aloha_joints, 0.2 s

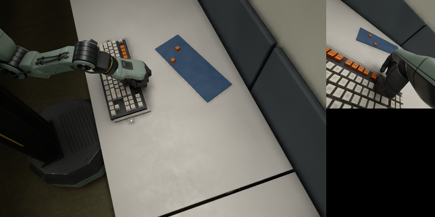R joints 41 0 117 16 -84 -24, 470 -249 832, 0 0 -100, 97 -25 0, 5, tips 22 39 129, 24 75 131, 8 52 89, -13 49 79. Torso joints 632. Camera 370 -762 1620, 16 41 -90, 89 -46 -5
[0.724, -0.001, 2.047, 0.273, -1.464, -0.413, 0.04, 0.022, 0.039, 0.129, 0.024, 0.075, 0.131, 0.008, 0.052, 0.089, -0.013, 0.049, 0.079, 0.632]

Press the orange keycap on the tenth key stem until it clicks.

[0.721, 0.010, 2.077, 0.276, -1.496, -0.404, 0.06, 0.022, 0.038, 0.132, 0.024, 0.075, 0.131, 0.008, 0.053, 0.089, -0.013, 0.048, 0.079, 0.632]
